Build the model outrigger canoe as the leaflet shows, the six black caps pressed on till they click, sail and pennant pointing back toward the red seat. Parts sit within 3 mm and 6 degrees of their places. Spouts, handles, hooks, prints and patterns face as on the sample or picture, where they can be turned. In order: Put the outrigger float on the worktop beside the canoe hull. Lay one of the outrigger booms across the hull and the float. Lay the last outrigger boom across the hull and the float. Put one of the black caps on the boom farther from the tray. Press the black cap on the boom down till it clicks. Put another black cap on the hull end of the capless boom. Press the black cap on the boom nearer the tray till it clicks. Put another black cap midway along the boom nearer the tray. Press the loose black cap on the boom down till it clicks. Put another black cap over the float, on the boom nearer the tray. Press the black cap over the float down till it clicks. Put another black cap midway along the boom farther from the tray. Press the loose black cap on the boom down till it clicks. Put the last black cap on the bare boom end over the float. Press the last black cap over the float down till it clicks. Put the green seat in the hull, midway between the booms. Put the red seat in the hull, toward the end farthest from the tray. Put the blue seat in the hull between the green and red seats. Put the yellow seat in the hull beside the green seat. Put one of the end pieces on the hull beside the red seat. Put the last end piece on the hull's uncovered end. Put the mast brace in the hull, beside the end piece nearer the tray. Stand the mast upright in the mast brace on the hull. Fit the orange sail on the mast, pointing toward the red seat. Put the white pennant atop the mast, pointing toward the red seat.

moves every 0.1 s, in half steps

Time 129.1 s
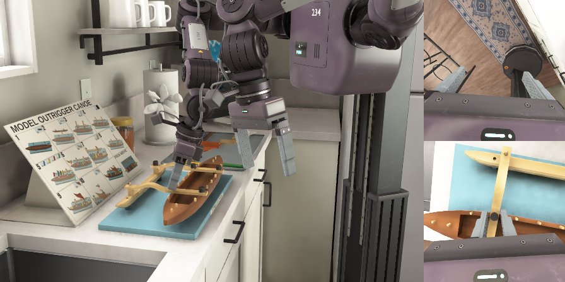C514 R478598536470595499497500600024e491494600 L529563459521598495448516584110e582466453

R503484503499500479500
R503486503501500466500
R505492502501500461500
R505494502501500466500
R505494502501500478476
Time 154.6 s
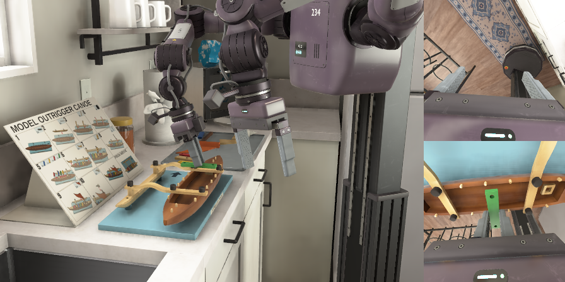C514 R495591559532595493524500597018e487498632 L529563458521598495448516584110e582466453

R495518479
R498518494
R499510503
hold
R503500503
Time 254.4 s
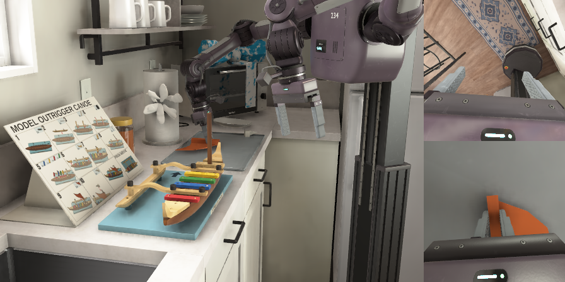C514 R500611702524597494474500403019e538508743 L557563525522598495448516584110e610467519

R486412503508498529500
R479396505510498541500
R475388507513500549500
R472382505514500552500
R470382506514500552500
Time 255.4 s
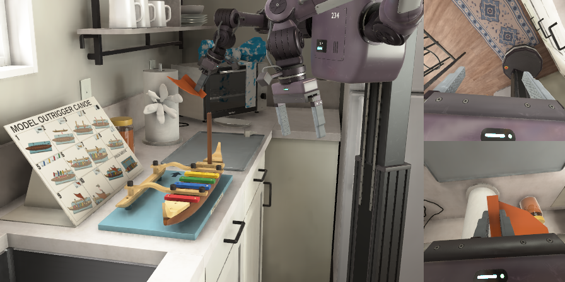C514 R488560705452587512475500403019e559498759 L557563525521598495448516584110e610467519

R500492500501500502500
hold
hold
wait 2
R504500499
hold
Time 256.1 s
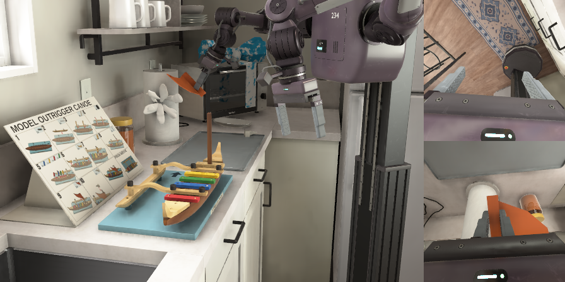C514 R488560705452587513475500403019e559497759 L557563525521598495448516584110e610467519

hold
hold
B500502500
B500507500
R504498499 B501514500
B501522500
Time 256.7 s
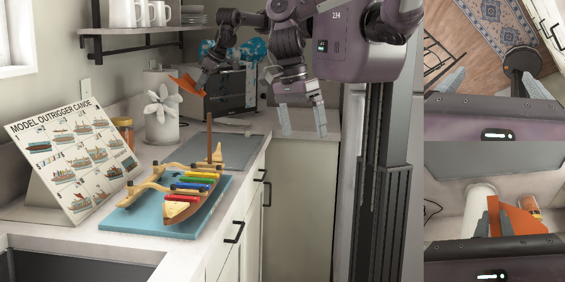C514 R489560702452587512475500403019e560498756 L558562522522597494449516584110e611467516

B501529500
B501536500
B502541500
B502547500
B502551500
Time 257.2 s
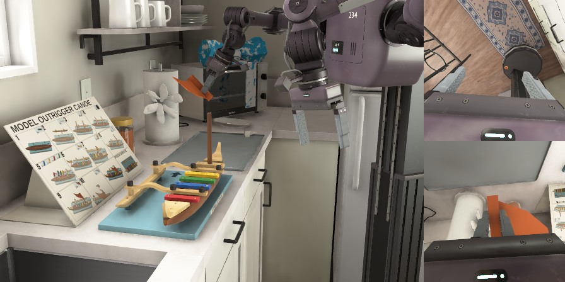C514 R496560680452587512475500403019e566498736 L565562500521598495448516584110e617467496

B502556500
B502558500
B502561500
B503563500
B503564500
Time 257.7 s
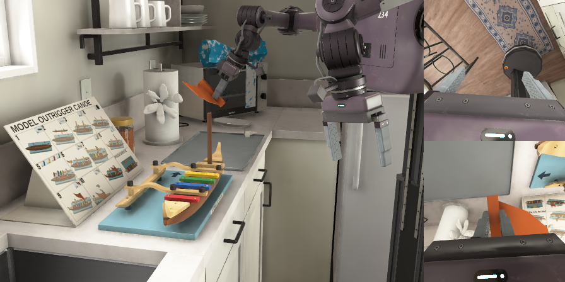C514 R506560648452587513475500403019e576498705 L575562468521598495448516584110e627467465

B503563500
B502562500
B502560500
B502558500
B502554500
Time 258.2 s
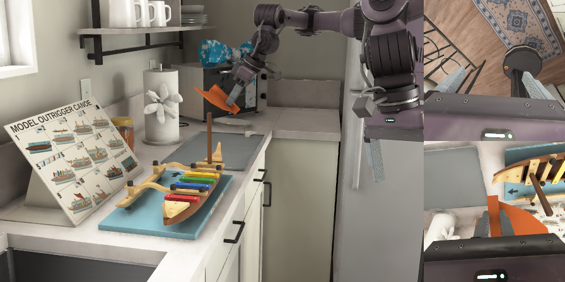C514 R517560616452587513475500403019e587498672 L586563435521598495448516584110e638467433

B502549500
B502544500
B502539500
B501533500
B501526500
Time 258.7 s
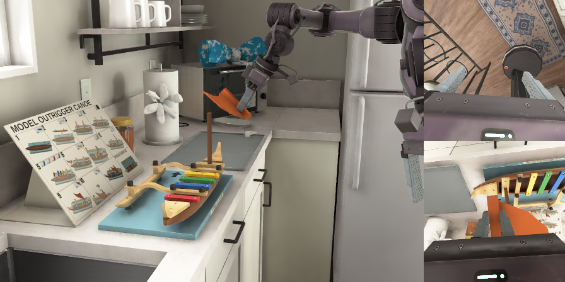C514 R524560594452587513475501403019e594498650 L592563414521598495448516584110e645467410

B501519500
B501512500
hold
hold
hold
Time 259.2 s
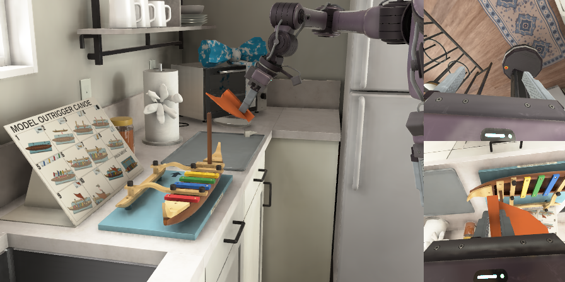C514 R525560591452587513475500403019e596498644 L593563411521598495448516584110e647467405

hold
hold
hold
R490490497504500511500
R476482498506500523500
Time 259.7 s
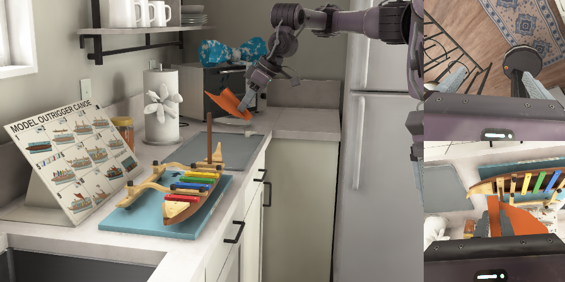C514 R523558591447584514475501403019e596498644 L594563410521598495448516584110e647467405

R460472499509500537500
R447464499511498549500
R444462498512498553500
R448462497511498551500
R463470498509498539500
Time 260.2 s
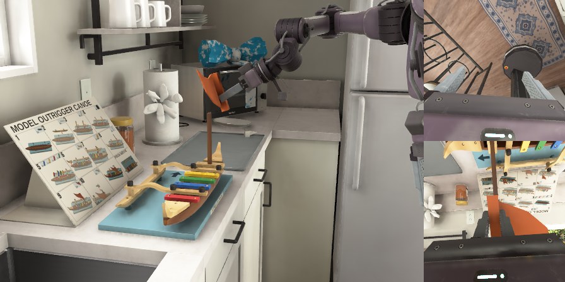C514 R509551590419555520476500403019e599498646 L593563411521598495448516584110e647467405

R477478500507500527500
R483484500505500520500
R484488497504498518500
R483488495504498518500
R487490498504498518500
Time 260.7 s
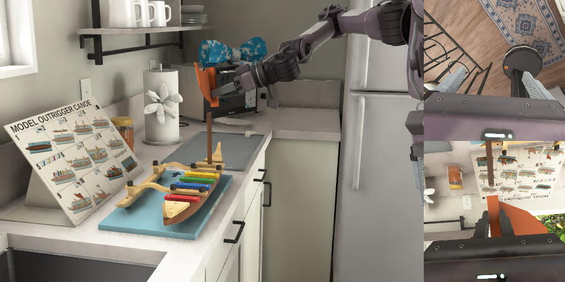C514 R503547589409535522477501403019e603497647 L594563411521598495448516584110e647467405

R487492498501498516500
R488494502503500516500
R492502503502502512500
R499508503
R502506499
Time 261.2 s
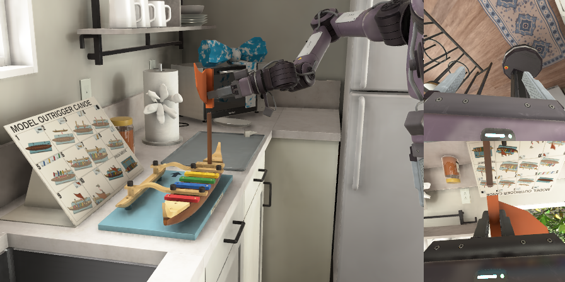C514 R501548590406527523476500403019e597501645 L593563411522598495448516584110e647467405

R504500499501500502500
hold
hold
R502498499
hold
R501500502
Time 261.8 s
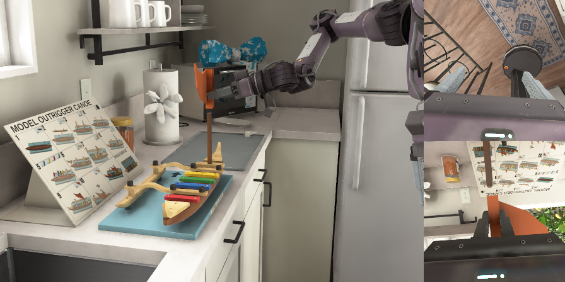C514 R501548590406526523476500403019e597501645 L594563411521598495448516584110e647467405

R499506504497500499500
R500512506
R501516504
R503518501
R504520501
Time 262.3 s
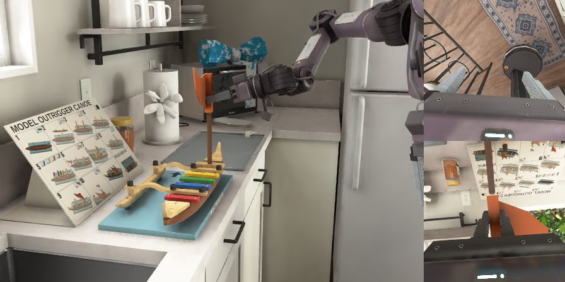C514 R500552591406527523476499403019e596502644 L594563411521598495448516584110e647467405

R504528501
R504540499
R504548499
R504550499
R504550499
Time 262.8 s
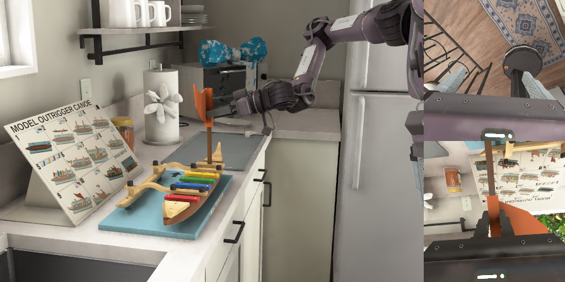C514 R500563591406527523476499403019e591508641 L593563411521598495448516584110e647467405

R504550499
R504550499
R506552498
R506552498e478520480
R504550501e480522479
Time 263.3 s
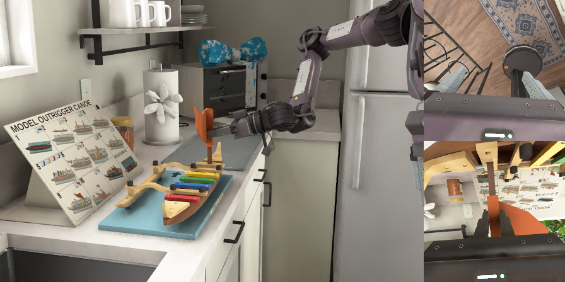C514 R500578591406527523476499403019e585515636 L594563411521598495448516584110e647467405

R502546499
R504548501
R504538501
R506528498
R504518499
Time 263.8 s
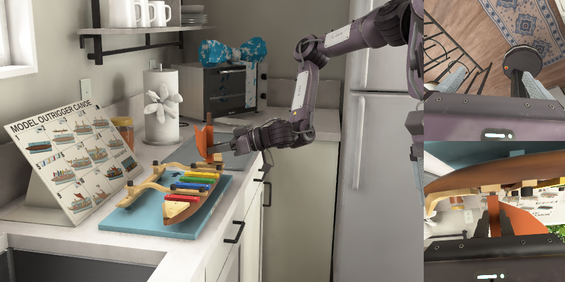C514 R500589591406527523476499403019e583522632 L593563411521598495448516584110e647467405

hold
R504502501
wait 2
R504502501499500498510
R504502501499500498509
hold
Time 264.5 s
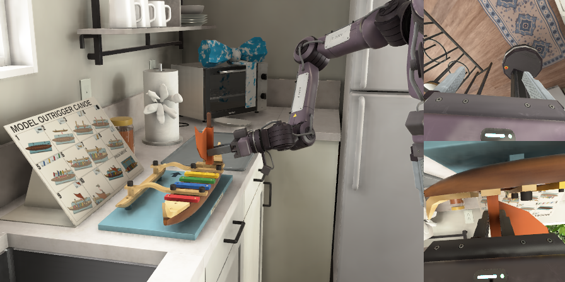C514 R500590591406526523476499403019e582522631 L594563411521598495448516584110e647467405

hold
hold
hold
hold
hold
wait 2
